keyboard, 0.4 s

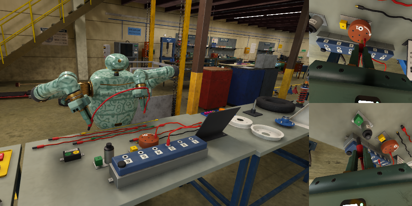R -294 374 818, 44 90 -4, 10 0 100, 16. L -41 387 1065, 20 90 -38, 88 0 47, 11. Base. Camera 627, 2 31 95, 100 -6 0

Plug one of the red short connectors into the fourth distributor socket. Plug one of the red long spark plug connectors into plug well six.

R> d52 r1 s14 k1 e7 l8 x15 L> f8 s34 k7 q14 l5 x11
